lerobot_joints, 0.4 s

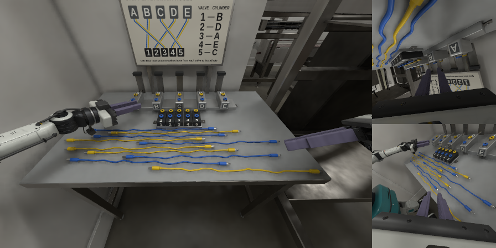R joints 77 99 -70 116 139 -69 -24, 364 -288 169, 20 74 -64, 63 -60 -50, 21. L joints 63 65 -77 92 -19 15 -92, 644 234 110, 73 -64 -22, 68 73 11, 21. Torso joints 308. Base. Head 0 43. Camera 153 0 442, 73 0 -68, 0 -100 0
{"right_j1.pos": 76.8, "right_j2.pos": 99.3, "right_j3.pos": -70.3, "right_j4.pos": 116.0, "right_j5.pos": 139.0, "right_j6.pos": -69.2, "right_j7.pos": -23.7, "right_grip.pos": 17, "left_j1.pos": 63.5, "left_j2.pos": 65.2, "left_j3.pos": -77.5, "left_j4.pos": 91.8, "left_j5.pos": -18.9, "left_j6.pos": 14.6, "left_j7.pos": -92.3, "left_grip.pos": 16, "t1.pos": 307.7, "forward.pos": 0.0, "left.pos": 0.0, "turn_left.pos": 0.0, "pan.pos": 0.0, "tilt.pos": 42.9}

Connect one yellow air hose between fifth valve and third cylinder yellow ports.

{"right_j1.pos": 76.2, "right_j2.pos": 81.9, "right_j3.pos": -69.4, "right_j4.pos": 108.1, "right_j5.pos": 133.0, "right_j6.pos": -74.2, "right_j7.pos": -25.6, "right_grip.pos": 17, "left_j1.pos": 72.9, "left_j2.pos": 63.7, "left_j3.pos": -90.6, "left_j4.pos": 94.1, "left_j5.pos": -12.4, "left_j6.pos": -3.9, "left_j7.pos": -77.8, "left_grip.pos": 16, "t1.pos": 307.7, "forward.pos": -0.2, "left.pos": 0.0, "turn_left.pos": 0.0, "pan.pos": 0.0, "tilt.pos": 42.9}
